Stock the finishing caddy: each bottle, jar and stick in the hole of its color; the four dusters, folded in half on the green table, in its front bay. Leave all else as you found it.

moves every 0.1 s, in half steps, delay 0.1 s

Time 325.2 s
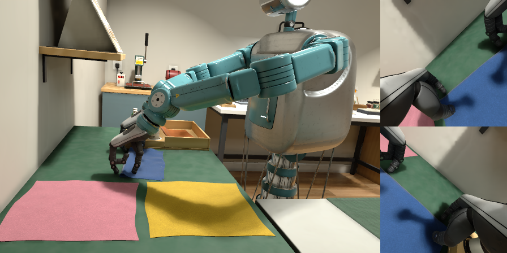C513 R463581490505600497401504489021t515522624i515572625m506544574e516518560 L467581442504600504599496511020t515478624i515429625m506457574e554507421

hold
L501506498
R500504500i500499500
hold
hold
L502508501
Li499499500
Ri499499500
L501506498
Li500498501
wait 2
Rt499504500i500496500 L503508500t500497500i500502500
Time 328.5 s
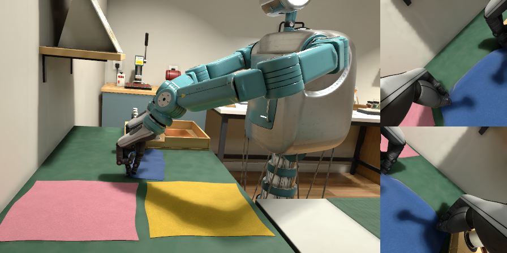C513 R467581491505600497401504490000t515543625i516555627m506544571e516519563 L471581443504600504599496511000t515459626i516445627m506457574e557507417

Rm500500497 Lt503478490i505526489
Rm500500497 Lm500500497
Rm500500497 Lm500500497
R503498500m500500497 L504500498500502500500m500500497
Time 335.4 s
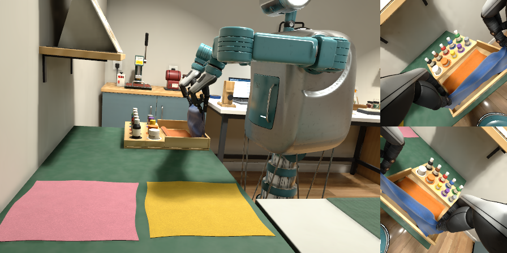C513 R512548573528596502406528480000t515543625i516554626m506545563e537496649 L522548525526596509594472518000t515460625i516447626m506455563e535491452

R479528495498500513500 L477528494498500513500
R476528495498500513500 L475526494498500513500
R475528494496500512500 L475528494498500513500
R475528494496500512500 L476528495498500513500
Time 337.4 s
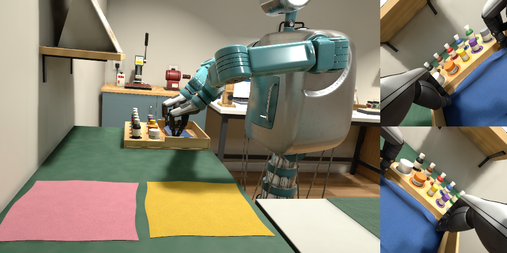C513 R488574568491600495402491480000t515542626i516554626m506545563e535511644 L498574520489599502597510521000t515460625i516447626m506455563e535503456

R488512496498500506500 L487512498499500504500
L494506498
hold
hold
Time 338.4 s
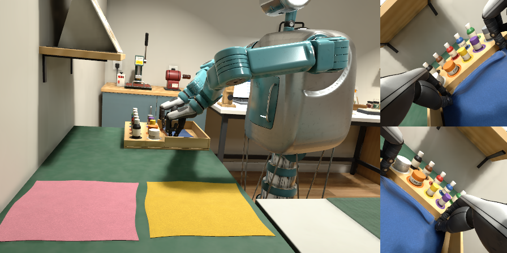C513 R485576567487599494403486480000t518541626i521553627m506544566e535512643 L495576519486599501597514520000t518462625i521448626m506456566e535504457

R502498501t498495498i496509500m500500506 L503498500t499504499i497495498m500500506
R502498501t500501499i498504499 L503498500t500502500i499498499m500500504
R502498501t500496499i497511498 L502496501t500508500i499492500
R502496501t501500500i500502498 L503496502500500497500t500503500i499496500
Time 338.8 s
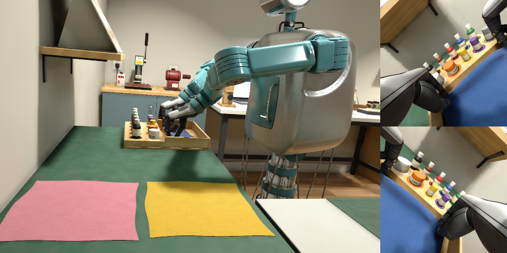C513 R486576567487599494403486480000t515536624i516556627m506543574e535512643 L496576519486599501597514520000t515463624i516444625m506456574e535504456

R504492501501500496500t500495501i499506500 L506492502t500507500i499493500
R510486500502500494500t500495501i499504501 L509488501501500496500t501502500i500498500
R512484501502500494500t500491500i499508500 L509484501502500494500t501507500i500493500
R512484501500500493500t501497500i500502500 L509482504501500491500t500503500i500497500
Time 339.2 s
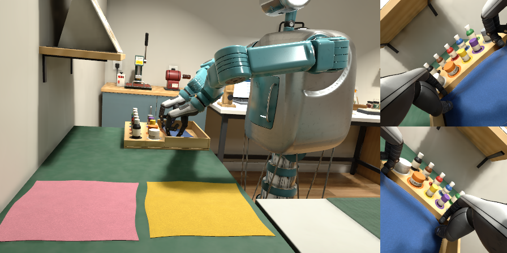C513 R487574567489599495403489481005t515532625i515561625m506543574e535511644 L497574520488599501597512520008t515470624i515437625m506456574e535503456

R510482500501500491500t500494500i500506500 L509482504501500491500t500506500i500494500
R510482500501498491500t500498500i500503500e493482503 L510482503501500491500t500502500i500498500
R510484500502498494500t500495500i500506500 L509484501t500504500i500495500
R507488500502500494500t500496500 L506488502501500496500t500503500
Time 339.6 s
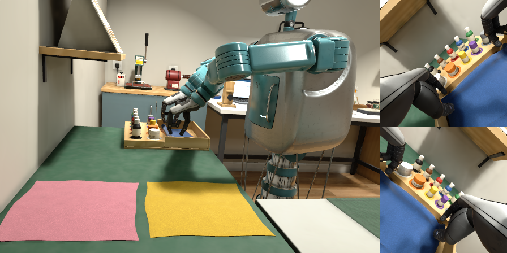C513 R489570567495600496402494480014t515526624i515567625m506543574e535509644 L499570521494600502598506520015t515475624i516432625m506456574e535501455

R504494501 L503492502e499488502
L502498501
R500500500
hold
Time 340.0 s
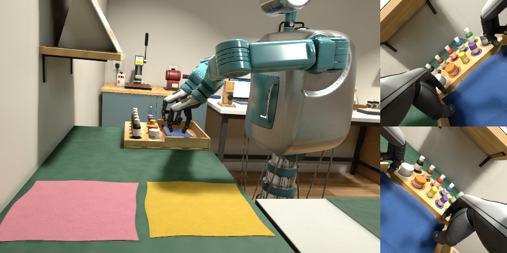C513 R490568568498600496402497480020t515523624i515571625m506543574e534507645 L500569521496600503598504520020t515477624i516428625m506456574e535499455

hold
hold
R504504498 L506506499501500498500
R511512495 L508512499
R516518494500500497500 L514518498501500496500
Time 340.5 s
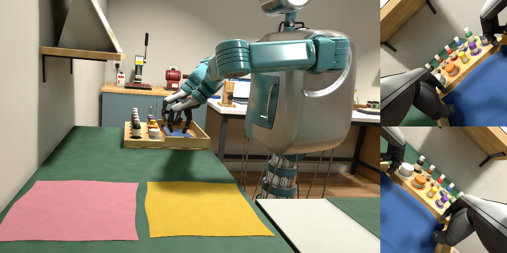C513 R491569567498600496402497480020t515522624i515571625m506543574e534507644 L501569521496600503598503520020t515477624i516428625m506456574e535500455

R519522494501500496500 L517520497
R521522495501500496500 L517522497500502497500
R519522494 L514522498500502497500
R512520496501500498500 L511520498501500498500
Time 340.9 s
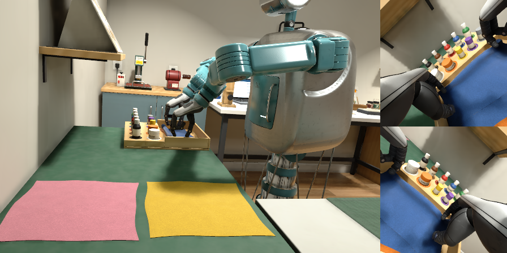C513 R495573566500600497402499480020t515522624i515571625m506543574e534510644 L504573520499600503598501520020t515477624i516428625m506456574e535502454

R508518499 L506518499
R504516501 L503516500
R502514501 L500512500
R500508500 L500506500
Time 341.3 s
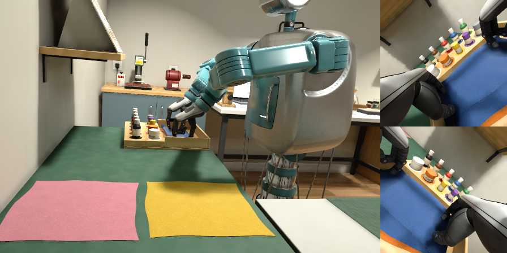C513 R497577566501600497402500480020t515522624i515571625m506543574e534512643 L506577520499600504598500520020t515477624i516428625m506456574e536505454

hold
R500500500
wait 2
L500502500
hold
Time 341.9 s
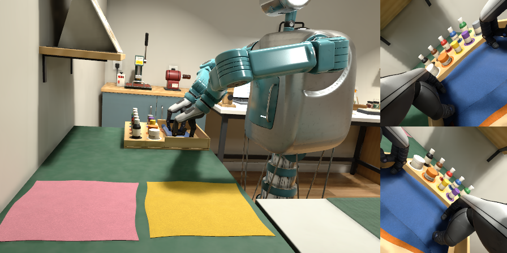C513 R497578566501600497402500480020t515522624i515571625m506543574e534512643 L506578520499600504598500520020t515477624i516428625m506456574e536506454

R500502500 L500504500
hold
L500504500
hold
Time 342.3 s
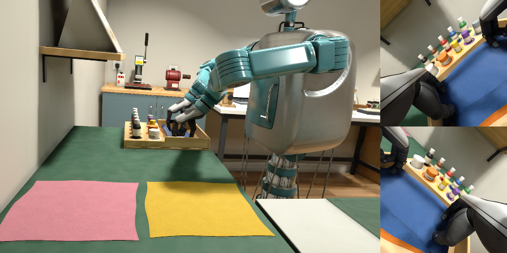C513 R497578566501600497402500480020t515522624i515571625m506543574e534512643 L505579520499600504598500520020t515477624i516428625m506456574e536506454

Li499501500
L502502501
R499502502 L505502503
R499502504 L508502506
R501500506 L509502509
R503500507 L510502510
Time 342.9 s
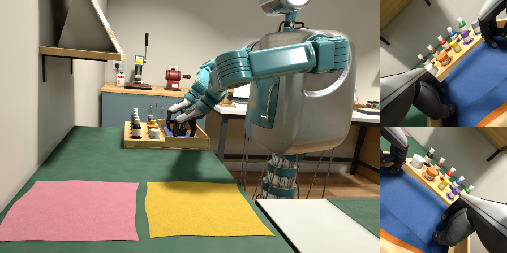C513 R497579566501600497402500480020t515522624i515571625m506543574e535512643 L506579521499600504598500520019t515477624i515429625m506456574e536506455

R503502507 L510500510t500502501
R501502506 L511500508t501502501
R501500506 L510502507i501500501
R501502506 L509502509t501502500
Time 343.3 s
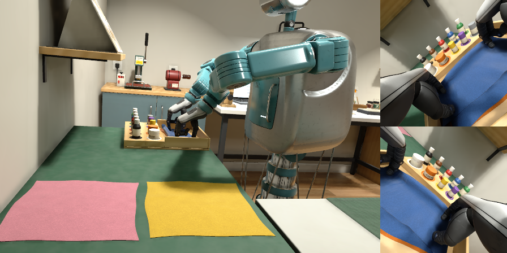C513 R497579567501600497402500480020t515522624i515571625m506543574e536512644 L508579523499600504598500520019t515477625i515429625m506456574e536507456

R501502506 L509502509
R501502506 L510502510i500501500
R501502506 L511502508t500502500
R501502506 L511502508
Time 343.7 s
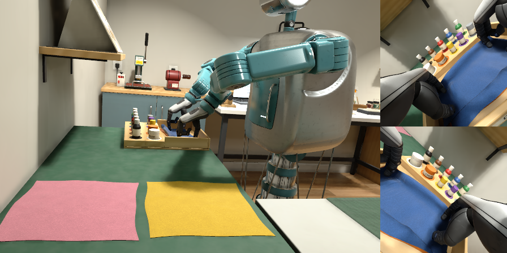C513 R497579569501600497402500480020t515523624i515571625m506543574e536511645 L510579524499600504598500520020t515477624i515428626m506456574e536508458

Li500502499
L502502504t500502500
Rt499499500
Lt500502500
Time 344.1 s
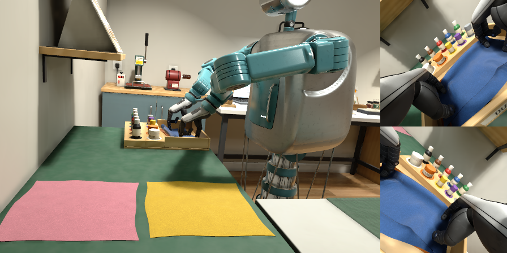C513 R497579569501600497402500480019t516523624i515571625m506543574e537511645 L512579525499600504598500520020t515478624i515429625m506456574e536508459

R502500501t499498500i499501500 L500500500t500503501i499500500
R502492501 L500490500i499499500
R500480500t499496500i500502500 L500480500t501504500i500498500
R498468499 L500468500i500498500
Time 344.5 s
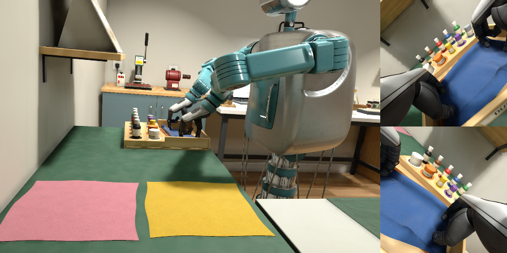C513 R498578569501600497402500480021t515522624i515572625m506543574e537511645 L512578526499600504598500520022t515480625i515429625m506456574e536508459

R498462499t500498500i500502500 L498462499t500500499i500497500
R500460497 L498460496
R500460493t500499500i500502500 L495458489t499500500i500497500e496470488
R501458478 L492458473t500501500e499464470
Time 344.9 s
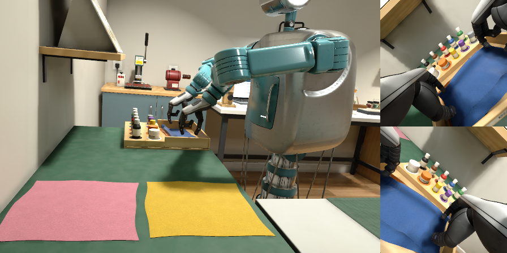C513 R498570569501600497402500480024t515519624i515574625m506543574e537508646 L511570525499600504598500520024t515481624i515426625m506456574e535505457

R502454462t500498500i500503500 L490456456t500502500i500498500
R502446445500502500500i500502500 L486452436t500502500
R503444431t500498500 L484448422498502499500t500502500i500499500
R506460416498504499500e434512421 L485460411i500499500e533460413
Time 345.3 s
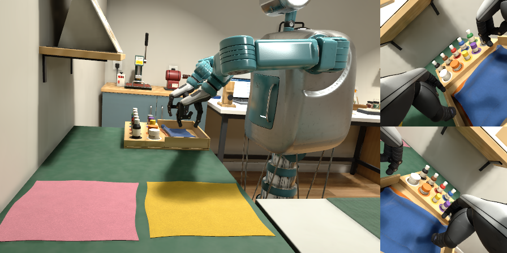C513 R498559560501600497402500481027t515518624i515577625m506543574e531508641 L509560514499600504598500520027t515483624i515424625m506456574e536497448

R506480401497506500500e432520403 L486478402498504499500e544468406
R508498393497508500500e438530387 L490496393500508500500e559482400
R508508388497508500500e451534379 L492506387500508500500e570490398
R508512388497508500500e464532378 L493510385500508500500e580494405
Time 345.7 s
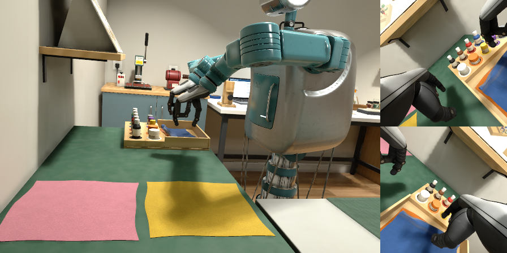C513 R499556539501600495401500485028t515517624i515577625m506543574e517512621 L506556493500600503599500515028t515483624i515423625m506456574e546491428

R508512388494508501500e475526379 L493512385500508500500e586494414
R508510388494510501500e485522379 L493512385500510500500e590496424
R508510388497510500500e496516382 L493512385500510500500e590496436
R510512389497508500500e505512386 L493510385499508502500e586496448
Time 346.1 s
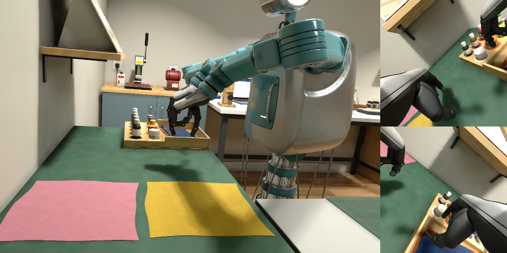C513 R501558515500600492400500492028t515517624i515577625m506543574e511518595 L505558468500600504600500508028t515483624i515423625m506456574e564489409

R510512392496508502500e512508393 L494510388499508502500e578496460
R506512401494506501500 L493512397500508500500e565496470
R503514414494506501500 L493514409500506500500
R499528433 L492528428
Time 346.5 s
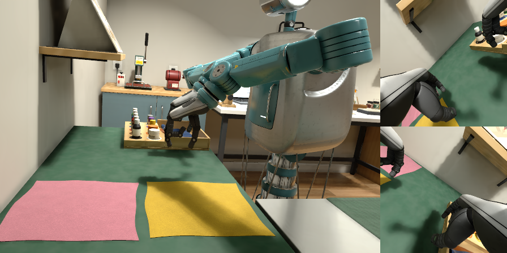C513 R502561492500600490400499498028t515517624i515577625m506543574e513520572 L504561445499600504600500503028t515483624i515423625m506456574e580489400

R496540450 L491540447500502500500
R492544467 L492544463
R492538477 L492540473
R494528484 L494530481
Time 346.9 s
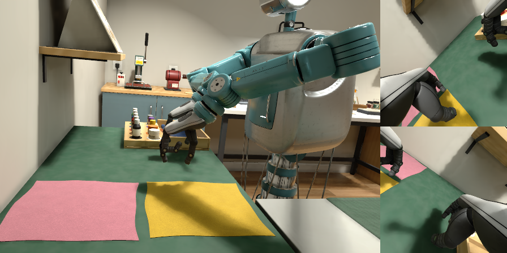C513 R501569482499599490400499499028t515517624i515577625m506543574e518522561 L502569434500600504600500501028t515483624i515423625m506456574e585491398

R496518488 L495520489
hold
L498502499
R500500500 L500500500
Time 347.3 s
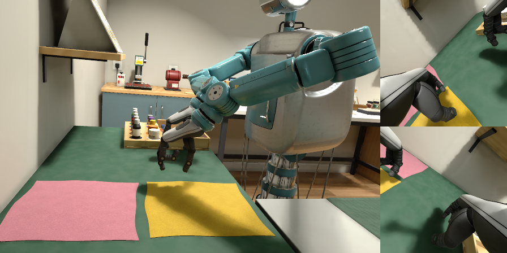C513 R501572480499599489400499499028t515517624i515577625m506543574e520524559 L501572432499600504600501501028t515483624i515423625m506456574e584493399

hold
B501501501
B502509506
B504523516
B506538526
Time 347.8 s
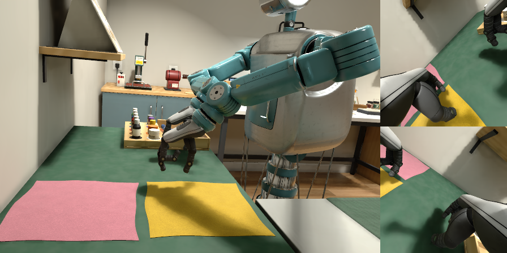C513 R501572477499599489400499497028t515517624i515577625m506543574e519524557 L502572429499600503600500503028t515483624i515423625m506456574e585493397

B507549533
B507552536
B507549534
B506539528
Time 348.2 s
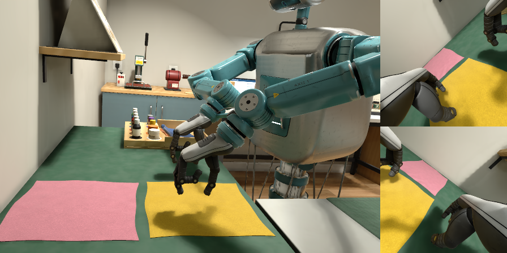C513 R510572444500599489401499487028t515517624i515577625m506543574e520524529 L516572396499600504599501513028t515483624i515423625m506456574e599493376

B504525518
hold
hold
hold
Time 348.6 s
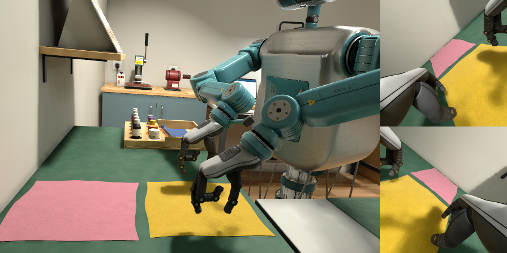C513 R515572430501599489402499483028t515517624i515577625m506543574e521524511 L523572382499600504599501517028t515483624i515423625m506456574e610493363

hold
hold
hold
hold
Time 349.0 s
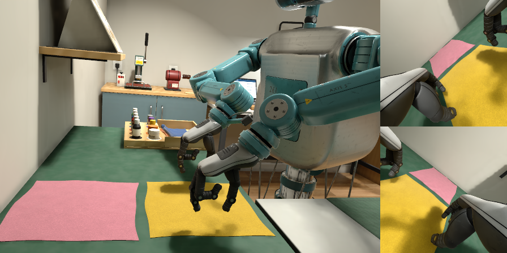C513 R514572431501599489401499483028t515517624i515577625m506543574e521524512 L523572383499600504599501517028t515483624i515423625m506456574e609493364

hold
L500502500
R500508500 L500508500
R500516500 L500516500
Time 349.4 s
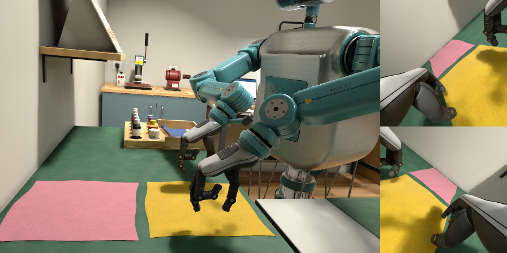C513 R514572431501599489401499483028t515517624i515577625m506543574e521524512 L523573383499600504599501517028t515483624i515423625m506456574e609493364

R502522501 L500522500
R502524501500502500500 L500524500
R500526500 L500524500499502502500
R501526498 L499524502
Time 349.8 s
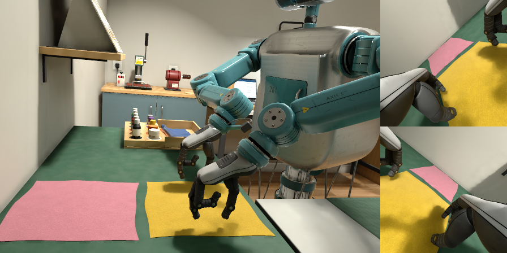C513 R515577431501599489401499484028t515517624i515577625m506543574e522526512 L523577383499600503599501517028t515483624i515423625m506456574e608495364

R503522500 L500522500
R502516501 L500518500
R500510500
hold
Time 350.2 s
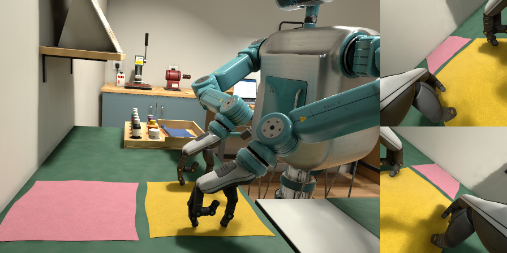C513 R515581431501599489401499484028t515517624i515577625m506543574e523528512 L523581384498600503599501516028t515483624i515423625m506456574e607497364

L500500500
hold
Rt501499500
R500502500 L500502500
L500504500
R500502500 L500506500
R500504500 L500508500
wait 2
L503506500
Lt501499501
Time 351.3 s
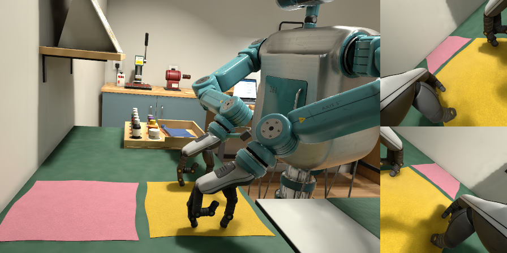C513 R515582431501599489401499484029t515517624i515577625m506543574e524528512 L522582384498600503599501516029t514484624i515423625m506456574e607498365

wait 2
Rt500504500i500495500 L501506498t501495500i500505500
hold
Ri500495500 Lt501494500i500505500
R498506499502502501500t500505500i500495500 Li500505500
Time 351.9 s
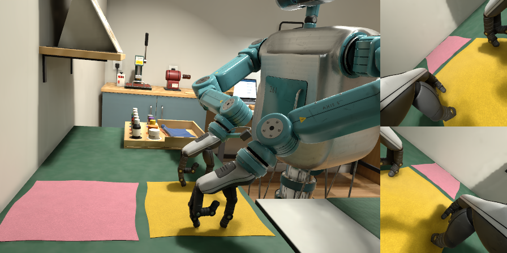C513 R515582431501599489401499484026t515518624i515573625m506543574e524528512 L523581384499600503599501516026t515482625i515427625m506456574e607498364

R498504499i500495500 L498504499t501499500i500505500
Ri500495500 Li500505500
Rt501505500i500495500 Li500505500
Rt501501500i500495500 Li500505500
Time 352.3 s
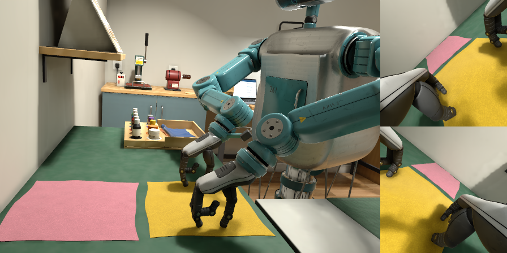C513 R515582431501599490401499484023t514518624i515568626m506543574e524528512 L523581384499600503599501516023t515483625i515432625m506456574e607498364

Ri500494500 L500506500i500505500
Ri500494500 Li500505500
R497504500i501493500 Li501505500
Ri501492499 Li501506500
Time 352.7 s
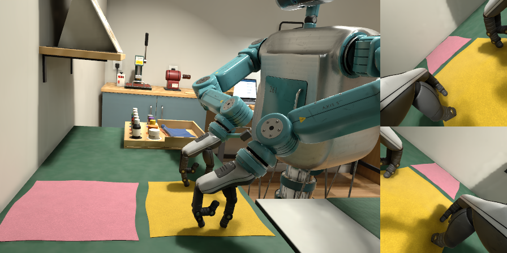C513 R515581431500599490401499484021t515518624i515564626m506543574e524528512 L522581384498600503599501516021t514483625i515437626m506456574e607498364

Ri501491499 Li501507500
Rt500505499i501493498 Li501508499
Rt501514498i502488496m500500497 Lt500496500
Rt501521496i503483493 Lt501489498i502512496m500500499
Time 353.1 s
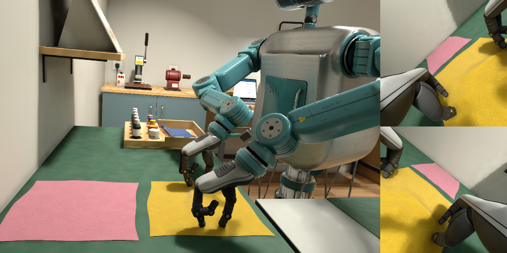C513 R515582431501599490401499484015t515520624i516556625m506543574e524528512 L522581384498600503599502516018t515482625i516441627m506456574e607498364

Rt502520495i503485493m500500497 Lt501481497i503517494m500500497
R498504499t501514497i502489496m500500497 Lt502477494i503518492
R498504499m500500497 Lt502480495m500500497
Rt500512497i500490496m500500497 Lt501485496i501509496m500500497
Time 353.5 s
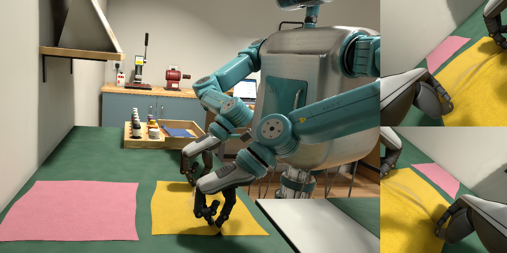C513 R515582431500599490401499484000t517532623i520546622m506544570e524528511 L523582384498600503599501516000t516470623i519456621m506456571e607498364

R500506500t500515496i500487495m500500497 Lm500500497
Rm500500497 L498504499t501484496i501511496m500500497
R499506502t501516495i502486494m500500497 Li501512495m500500497
Rt501518494i502486493m500500497 L501506498t502482495i502513494m500500497
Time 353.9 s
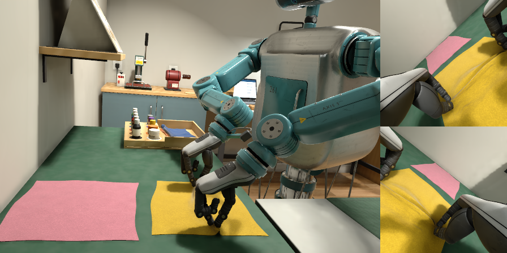C513 R515582431500599489401499484000t516531624i519545623m506544566e524528511 L523582384498600503599501516000t515470624i518457622m506456568e607498364

R499506502t501519494m500501498 L501508498t502481494m500500497
R499504502m500501498 Lt502478494i503514493m500500497
L501506498m500499498
Ri502486493m500501499
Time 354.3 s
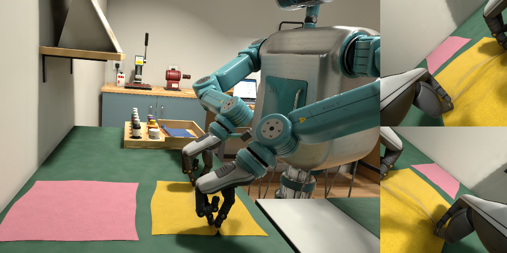C513 R515582431500599489401499484000t516530624i518544623m506545563e524528511 L522582384498600503599501516000t515471624i518458622m506456564e607498364

Lt502477493m500499499
hold
Rt501520494i502486493
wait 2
Ri502485492
R499502502t501522493i503484492 L500504497
R499496502 L501496498
R499488502501498498500t501523493 L501490498501500498500
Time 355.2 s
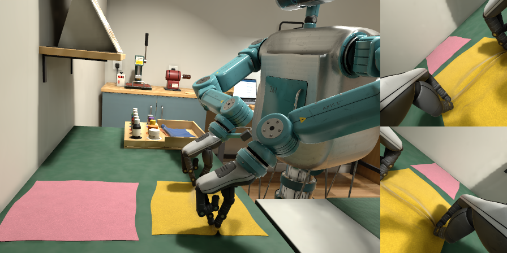C513 R515581431500599489401499484000t516530624i518544623m506545562e524528512 L523581384498600503599501516000t515470625i518457623m506455563e607498364

R499482502 L500482500
R502478501 L500476500i503515492
R503474502 L503474500
R504470501 L506470499
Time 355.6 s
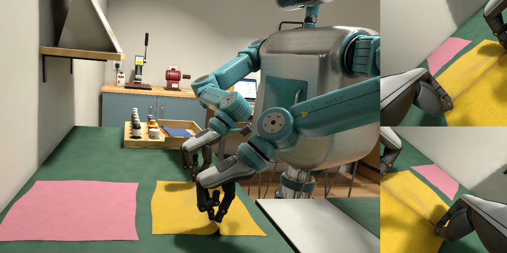C513 R515578431501599490401500484000t516531625i518544623m506545562e523527512 L523578384499600504599501516000t515470625i518457623m506455563e608496364

R504464501 L506464499
R507460500e488476496 L506460502
R507460500e483466496 L506460502
R506460502501500498500e485464494 L507460500
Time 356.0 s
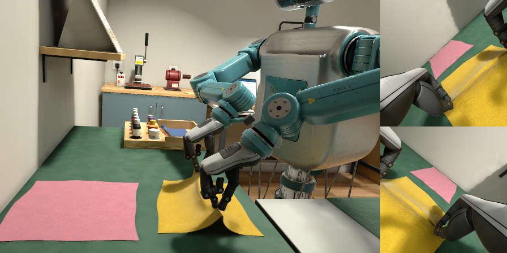C513 R516571431501599490401499484000t516531625i518544623m506545562e521524512 L524571384499600504599501516000t515469625i518457623m506455563e611493363

R508460503e486468495 L509460501501500498500
R507460500e485464494 L507460500
R507460500e487464494 L504460501
R504460501t502523492e489464495 L504460501
